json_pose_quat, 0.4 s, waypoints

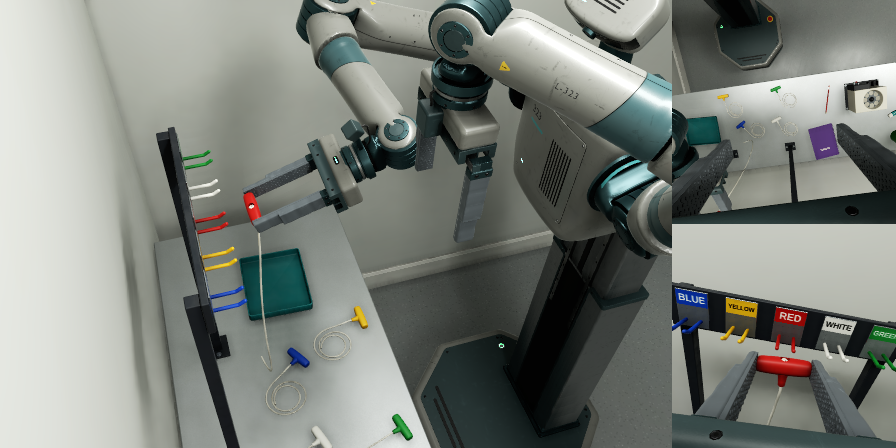R 696 40 663, 95 1 -30, 2 -100 3, 64. L 466 239 818, 0 0 -100, 0 100 0, 128. Camera 775 804 1453, -18 -65 -74, -96 28 -1
{"right": {"position": [0.696, 0.040, 0.663], "rotation": [0.006, 0.806, 0.018, 0.591], "gripper": 0.064}, "left": {"position": [0.466, 0.239, 0.818], "rotation": [0.001, 0.001, -1.000, 0.001], "gripper": 0.128}}

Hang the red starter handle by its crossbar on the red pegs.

{"right": {"position": [0.703, 0.040, 0.674], "rotation": [-0.002, 0.801, 0.007, 0.599], "gripper": 0.054}, "left": {"position": [0.467, 0.239, 0.817], "rotation": [0.000, 0.001, -1.000, 0.001]}}
